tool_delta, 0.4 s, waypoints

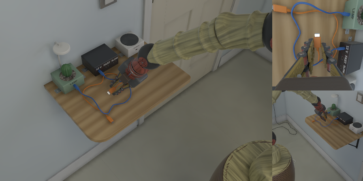R -63 865 737, -43 86 27, -64 -50 58, 17. Camera 932, 1 77 64, 100 -2 0

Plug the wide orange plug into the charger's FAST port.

R475517504490499566483
